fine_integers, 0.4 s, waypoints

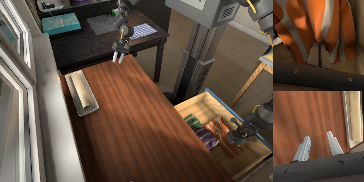R 475 -202 941, 51 15 -85, 86 -3 51, 39. L 95 575 679, 0 1 -100, -84 54 1, 3. Camera 783 602 1606, -32 -57 -76, -86 51 -1
47537,-20222,94104,19670,19813,7022,3950,9533,57487,67860,-14974,27572,137,330

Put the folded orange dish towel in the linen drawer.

47538,-20196,94105,19672,19814,7022,3950,9354,57590,67950,-14962,27577,134,0
